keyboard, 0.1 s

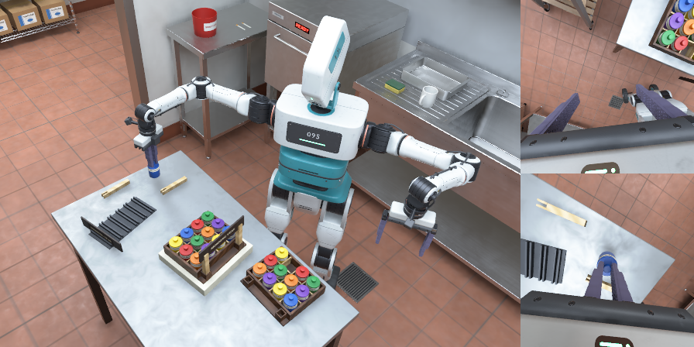R -409 1304 1413, -1 100 0, 48 1 88, 17. L 496 1157 890, 0 100 0, -94 0 34, 128. Base. Camera 1406, 3 69 72, 100 -4 0

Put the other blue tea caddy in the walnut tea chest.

R> d19 r4 s10 x17
